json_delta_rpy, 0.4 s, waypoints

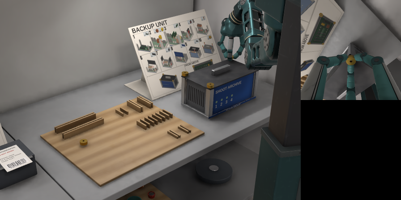R 658 -79 141, -1 0 -100, -82 -57 1, 20, tips 0 -18 150, 16 9 151, -15 9 151. Base. Camera -926 557 816, 87 -17 -46, -19 -98 -1

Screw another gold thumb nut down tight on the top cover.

{"arm": {"position": {"x": 0.0, "y": 0.9, "z": 1.5}, "rotation": {"roll": -0.2, "pitch": -0.5, "yaw": -7.1}, "grip": 0.15, "thumb": {"thumb_x": 0.0, "thumb_y": -1.0, "thumb_z": 0.0}, "index": {"index_x": 1.0, "index_y": 0.0, "index_z": 0.0}, "middle": {"middle_x": -1.3, "middle_y": 1.2, "middle_z": 0.3}}}
